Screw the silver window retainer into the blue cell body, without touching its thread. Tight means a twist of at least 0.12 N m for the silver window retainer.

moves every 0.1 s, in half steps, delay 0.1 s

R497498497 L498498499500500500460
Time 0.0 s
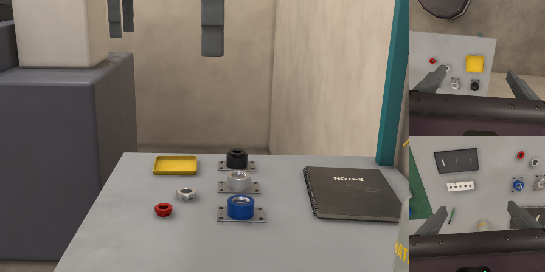C518 R502517377500600500504500600110e436440336 L459524481500600500504500600110e390439508

L497502497495500491460
L498508494486498479460
L500516494482498472500
R494498502 L500526492482498472460
L504536482483498474470
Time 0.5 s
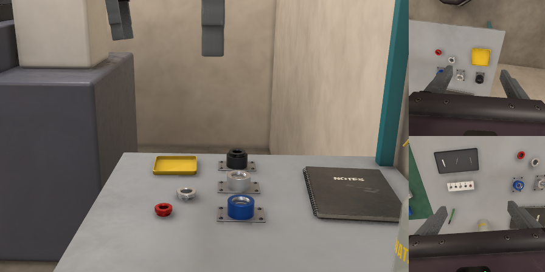C518 R501517377500600500504500600110e436440336 L460527480516598489503510599079e381449516

L509544473483496476500
L514548467484494479500
L519550464487496481500
L524548465488496485500
L526546466491494488500
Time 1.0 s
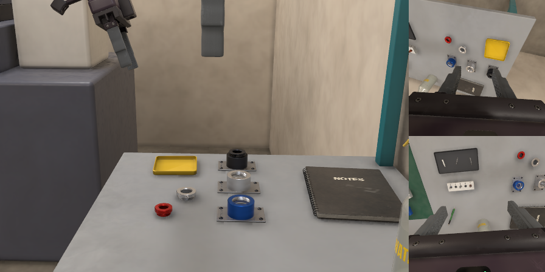C518 R502517377500600500504500600110e436440336 L464540472536590475504525597056e373464523

L526546466494494491500
L527544464495496495500
R497500497 L530542465496496499500
L530544465499494502500
L528544465502494506500
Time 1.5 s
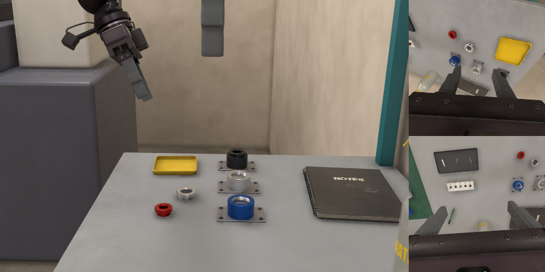C518 R502517377500600500504500600110e436440336 L472553463540587472500531595056e384477526

L528544465504496507500
L528544467505496511500
L527544468506494513500
L526544466508494514500e585572454
L528544465511496518500e593540452
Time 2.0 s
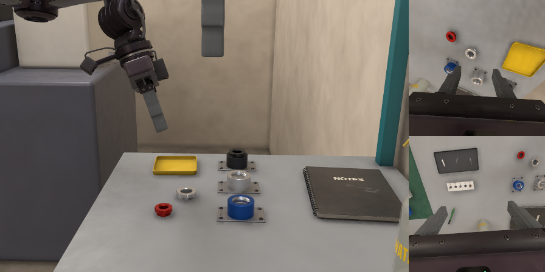C518 R502517377500600500504500600110e436440336 L481566454533592477492527596056e403508522

L528544467512496520500e592520450
L527544468514494521500e590504449
L521542471514496521500e590478449
L520538474515496523500e587462447
L514528482515496523500e580452445
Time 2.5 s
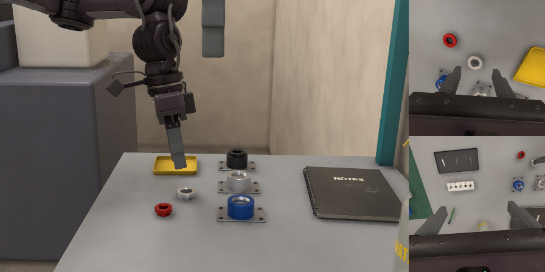C518 R502518377500600500504500600110e436440336 L488579445514598489485513598056e428511508

L505518488516498522500e572444443
L501508498513498517500e550456455
hold
hold
hold
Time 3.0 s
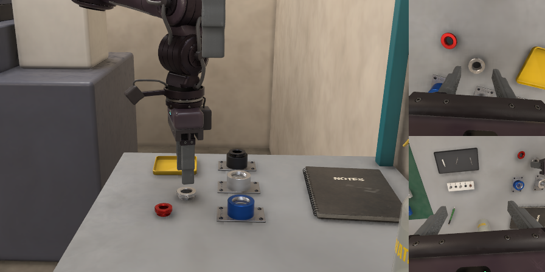C518 R502518377500600500504500600110e436440336 L491583443500600500481500598056e442500497

hold
hold
L497498497
L497498495
L497498495
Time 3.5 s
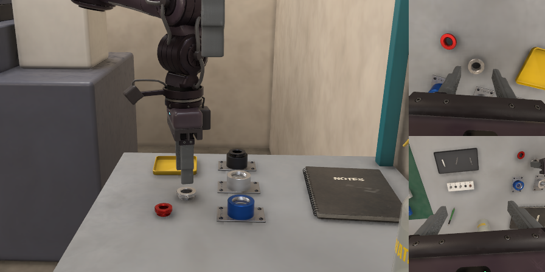C518 R502517377500600500504500600110e436440336 L490583444500600500482500598056e442500497

hold
hold
L498500499
L499512498e508496492
L501524498e511490489
L501528498e513490486
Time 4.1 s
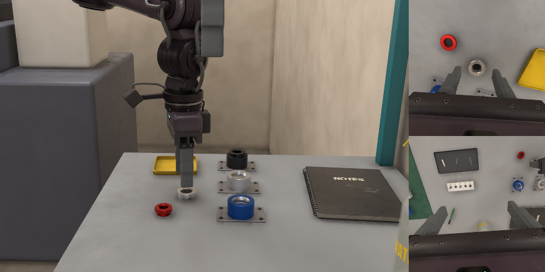C518 R502517377500600500504500600110e436440336 L490585443500600500482500598056e443500496

L499528498e511494487
L499520498e508500490
L499510498
hold
L498500499
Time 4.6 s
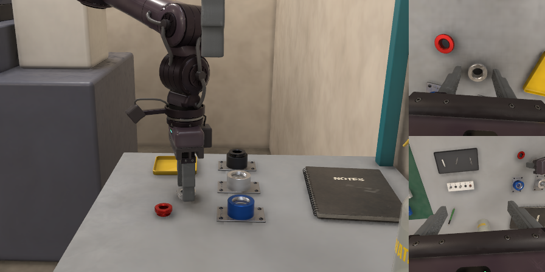C518 R502517377500600500504500600110e436440336 L491591443500600500482500598056e444499495

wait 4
L496498501
hold
hold
hold
L498496499502500499473
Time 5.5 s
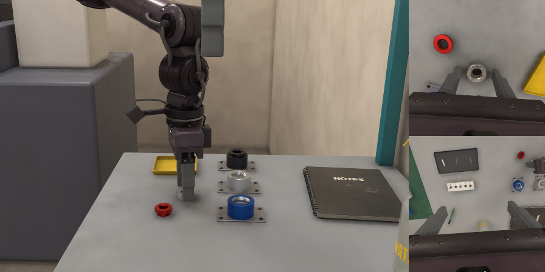C518 R502517377500600500504500600110e436440336 L491591443500600500482500598056e444499495

hold
L497498497500500500500
hold
hold
hold
